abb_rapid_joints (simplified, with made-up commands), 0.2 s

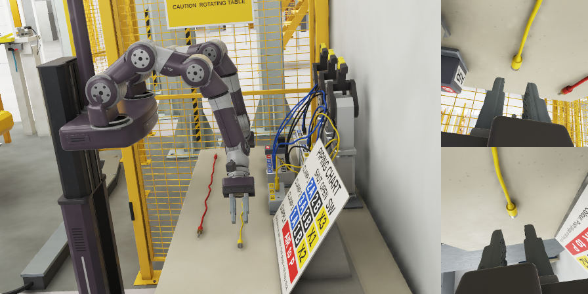R joints 1 55 42 68 -75 45 -22, 447 -345 67, -1 -68 -74, 100 -1 -1, 25. L joints -13 79 -7 98 -67 45 -15, 450 249 67, 0 67 -75, -100 1 1, 25. Torso joints 875. Base. Camera 521 -1586 702, -8 95 -31, 99 6 -8
T_ROB_R: MoveAbsJ [0.7,55.2,41.6,68.4,-74.5,44.6,-21.7], v10, fine, tool0;
T_ROB_R: g_MoveTo 25.0;
T_ROB_L: MoveAbsJ [-12.7,78.6,-6.7,98.1,-66.9,44.8,-14.8], v10, fine, tool0;
T_ROB_L: g_MoveTo 25.3;
Set_torso [875.1];
Set_base [0.0,0.0,0.0];

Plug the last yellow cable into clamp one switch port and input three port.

T_ROB_R: MoveAbsJ [1.7,56.3,41.5,67.5,-75.3,44.1,-21.9], v30, fine, tool0;
T_ROB_R: g_MoveTo 21.0;
T_ROB_L: MoveAbsJ [-11.8,79.2,-6.3,97.8,-68.4,44.0,-13.9], v20, fine, tool0;
T_ROB_L: g_MoveTo 21.3;
Set_base [-0.1,0.1,0.0];
